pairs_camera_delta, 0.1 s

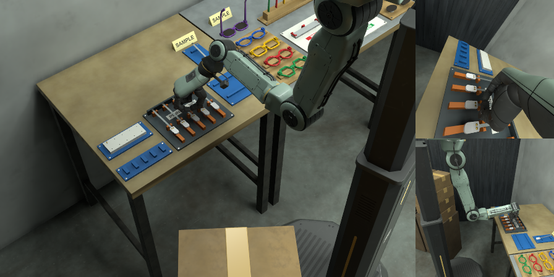R -63 -99 1804, 4 65 75, -99 14 -7, 0, tips 22 47 128, 25 62 130, 8 53 78, -14 51 70. Base. Camera 1324, -5 -66 -75

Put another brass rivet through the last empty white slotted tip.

position x=+44 y=-20 z=+16 rotation rx=+0.0 ry=+0.4 rz=-0.4 thumb thumb_x=+1 thumb_y=+3 thumb_z=-1 index index_x=+0 index_y=-3 index_z=-2 middle middle_x=+0 middle_y=+0 middle_z=+0 ring ring_x=+0 ring_y=+0 ring_z=+0
